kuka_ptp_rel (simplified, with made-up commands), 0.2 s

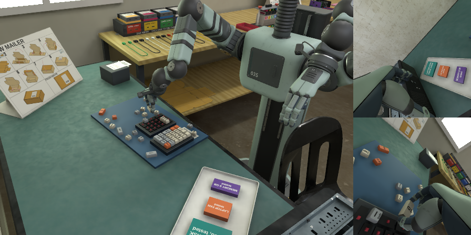R joints 129 4 21 98 66 -34 82, 461 -290 70, 1 -1 -100, -30 -95 1, 22, tips 12 16 104, 12 64 105, 6 37 58, -8 34 52. L joints 168 52 49 115 74 -19 -33, 440 280 309, 0 0 -100, -100 0 0, 81, tips 13 10 103, 18 -89 104, 3 -89 105, -11 -90 102. Torso joints 594. Base. Camera 1069 532 686, -57 -62 -55, -74 67 2

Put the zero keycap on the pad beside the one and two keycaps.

R: PTP_REL {A1 3.02, A2 -2.99, A3 6.50, A4 10.00, A5 -1.68, A6 5.27, A7 3.05}
R: GRIP(7.1)
L: PTP_REL {A1 -0.03, A2 -0.08, A3 0.03, A4 0.00, A5 -0.02, A6 -0.01, A7 0.07}
